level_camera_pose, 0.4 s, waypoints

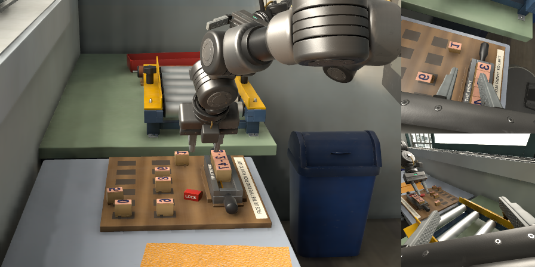R 75 292 1610, -71 13 -70, -70 -30 65, 110. L 17 441 1180, -6 79 61, 99 -1 11, 39. Base. Camera 512, 1 33 94, 100 -2 0
R519573653429513430430470565110 L504610545494579561599499511039 B500500500

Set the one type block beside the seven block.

L493613561492579560599500513039
